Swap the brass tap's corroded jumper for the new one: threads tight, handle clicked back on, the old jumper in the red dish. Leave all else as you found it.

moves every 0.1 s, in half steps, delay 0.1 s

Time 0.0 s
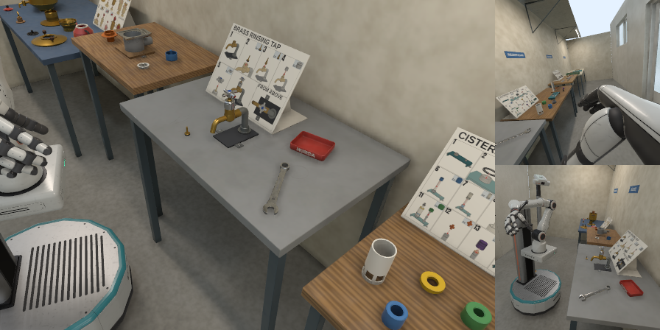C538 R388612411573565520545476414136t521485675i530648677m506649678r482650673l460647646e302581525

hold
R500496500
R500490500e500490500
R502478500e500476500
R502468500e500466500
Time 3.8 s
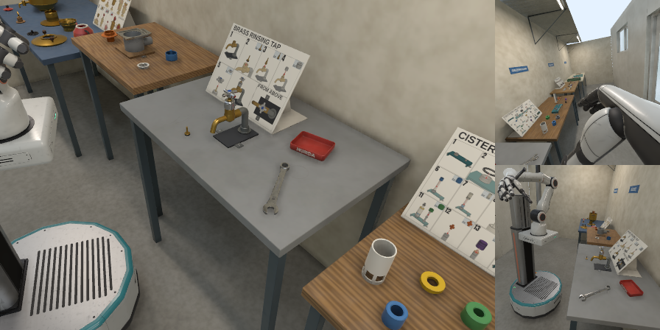C538 R398559406573565520544476414136t521484675i530648677m506649678r482650673l460647646e311529521

B541457501
B544454500
B546452500
B547452500
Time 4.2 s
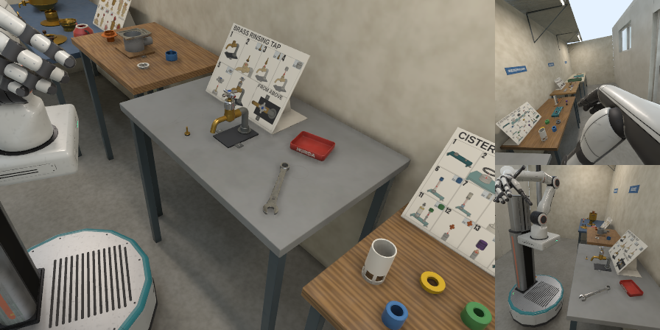C538 R421559394573565520545476414136t521484675i530648677m506649678r482650673l460647646e333529510

B545454501
B542457501
B538461500
B532467500
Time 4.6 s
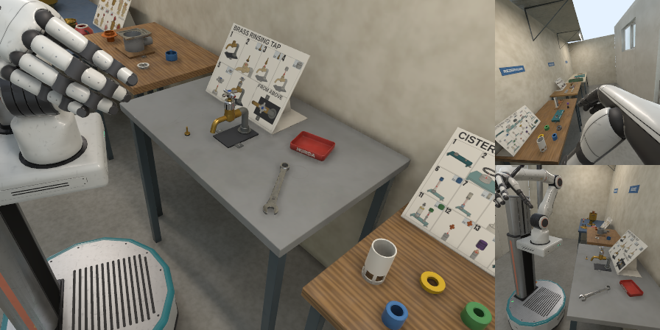C538 R446559382573565520545476414136t521484675i530648677m506649678r482650673l460647646e358528497

B526473500
B519480500
B511489500
hold
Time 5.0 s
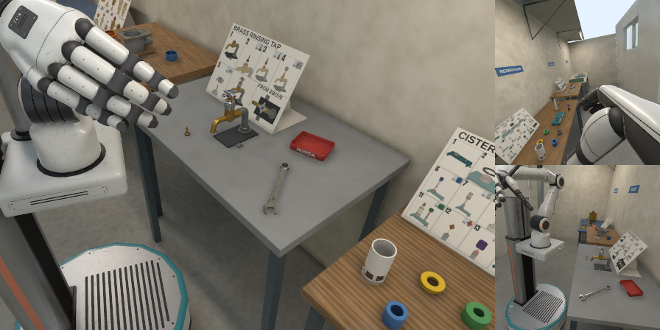C538 R460559375573565520545476414136t521484675i530648677m506649678r482650673l460647646e373528489

hold
hold
hold
hold
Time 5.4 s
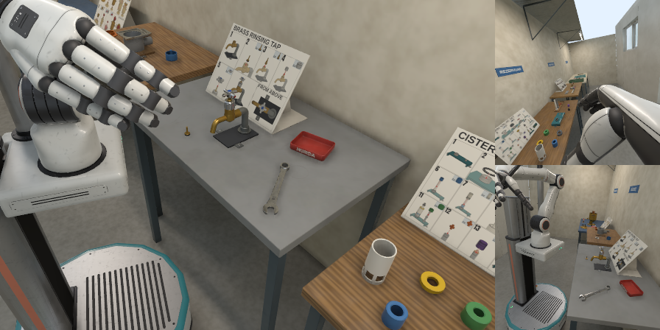C538 R459559375573565520545476414136t521484675i530648677m506649678r482650673l460647646e374528489

hold
Ri498500500m500482499r500493501l500499500
Ri495500500m500444486r500461498l502479508
Ri493500499m502422452r502417467l507436502
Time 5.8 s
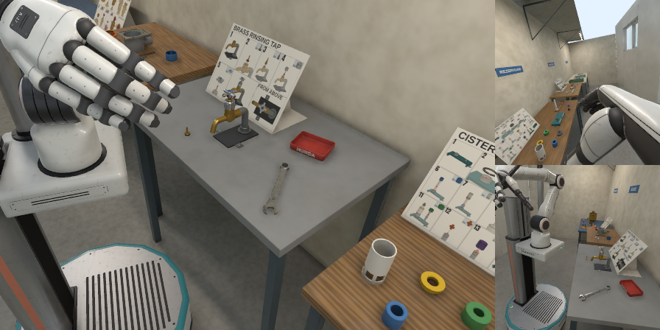C538 R459559375573565520545476414136t521485675i529648677m506636677r482644673l460645647e374528489

Ri494500499m503439433r503421431l510414467
Rm503473448r502457429l506437435
Rr501491464l503478443
Rm500499494l501500475
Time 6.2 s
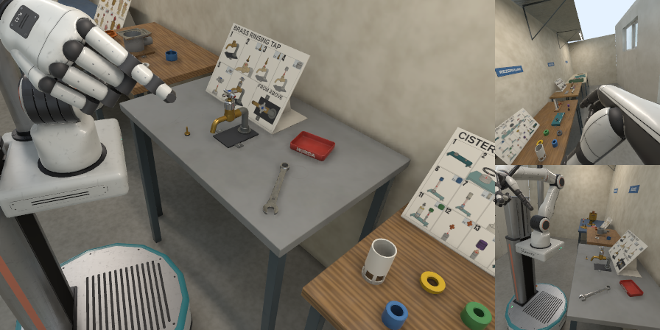C538 R459559375573565520545476414099t521484675i522648676m509562609r485556601l469553601e374528489

Rm500500498r501500497l501500496
Rr501500497l501500497
Rr501500497
Rr500500497
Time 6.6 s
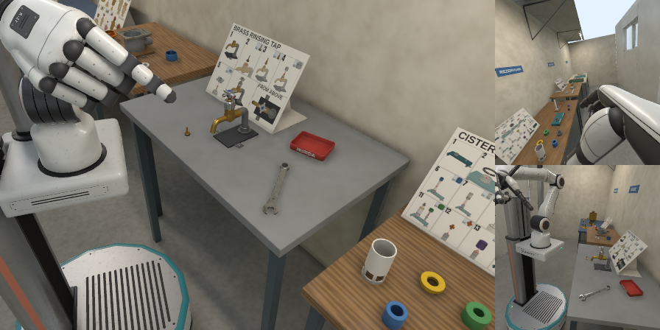C538 R459559375573565520545476414100t521484675i522648676m509562606r486556597l470554587e374528489

Rl500501498
Rr500501498
Rr500501499
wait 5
R500504496498500502500
R500506492496500506500
R502510490494500508500
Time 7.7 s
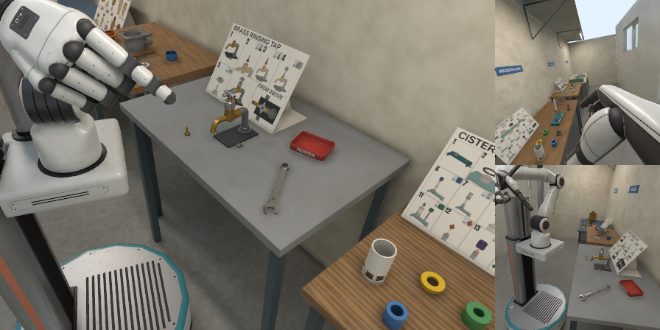C538 R459560374572566519545475414100t521484675i522648676m509562606r486557594l470556585e374528489

R502512488492500508500
R500514484490502510500
R500516480488502512500
R501518478486500516500
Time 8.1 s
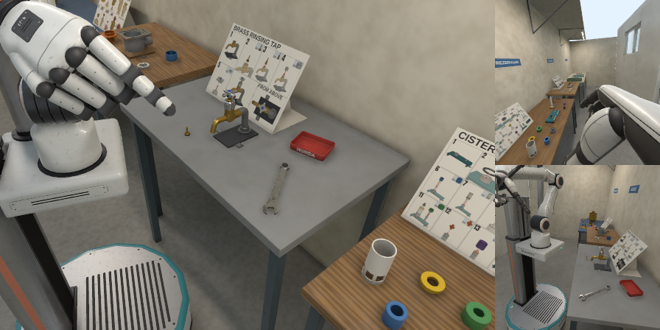C538 R459563371568572514547473416100t521484675i522648676m509562606r486557594l470556585e373528487

R501520474484500518500
R501520470482502518500
R501518468480502520500
R501516466478500519500
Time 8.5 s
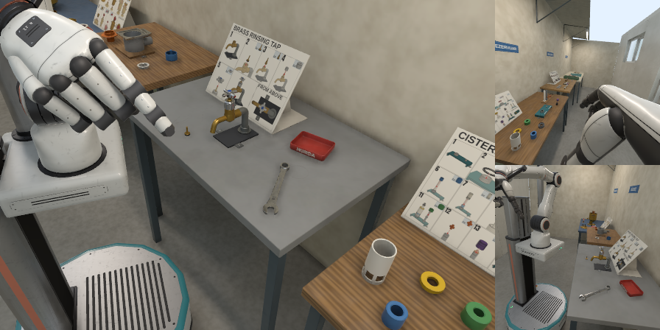C538 R459568364558581505550469419100t521484675i522648676m509562606r486557594l470556585e371526484

R503514462473498521500
R505512458471498523500
R505508454467498523500
R509504452465498523500
